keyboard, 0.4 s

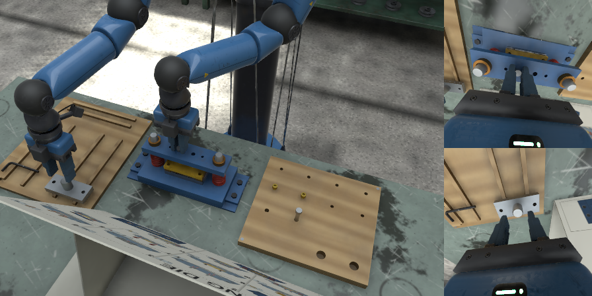R -384 765 585, -3 99 -10, 93 -1 -36, 41. L -100 740 652, -1 100 0, 94 1 -35, 14. Base. Camera 842, 1 75 66, 100 -1 0

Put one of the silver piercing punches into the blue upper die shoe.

L> d1 f2 x14
